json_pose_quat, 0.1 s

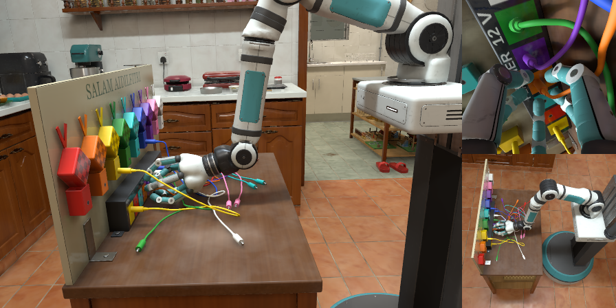R 731 41 845, 94 0 -33, -10 95 -29, 35, tips 0 -25 147, 25 -8 146, 15 21 147, -15 21 147, -24 -8 147. Base. Camera 515 908 1184, 1 -96 -28, -100 0 -4
{"arm": {"position": [0.731, 0.041, 0.845], "rotation": [0.572, -0.126, 0.805, -0.091], "gripper": 0.035, "thumb": [0.000, -0.025, 0.147], "index": [0.025, -0.008, 0.146], "middle": [0.015, 0.021, 0.147], "ring": [-0.015, 0.021, 0.147], "little": [-0.024, -0.008, 0.147]}, "base": [0.000, 0.000, 0.000]}

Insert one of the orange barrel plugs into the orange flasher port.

{"arm": {"position": [0.729, 0.041, 0.845], "gripper": 0.033, "thumb": [0.000, -0.024, 0.147], "index": [0.028, -0.009, 0.147], "middle": [0.015, 0.019, 0.146], "ring": [-0.015, 0.020, 0.147]}}
